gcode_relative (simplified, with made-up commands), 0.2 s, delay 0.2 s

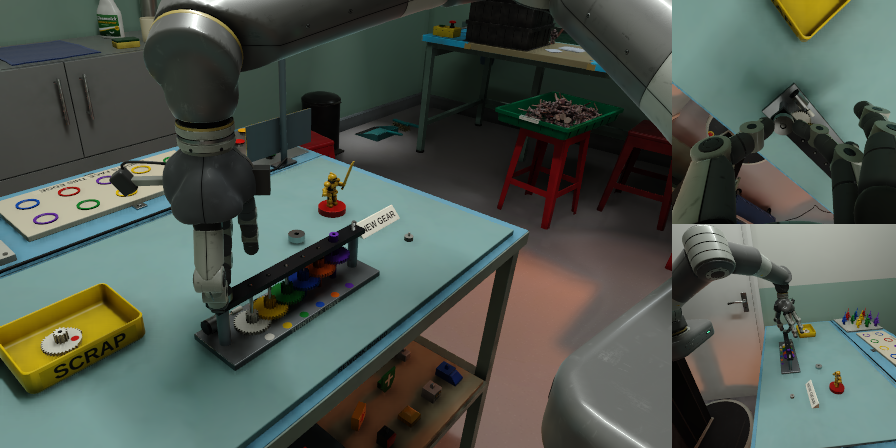R 530 247 115, 0 0 -100, 83 -56 0, 22, tips 0 -25 175, 30 95 176, 0 21 178, -30 96 176. Base. Camera 33 471 493, 68 -55 -49, -62 -79 3

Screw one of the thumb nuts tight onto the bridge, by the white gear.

G91 G1 X0.8 Y0.0 Z-0.2 A0.0 B0.0 C-21.1 S8.0
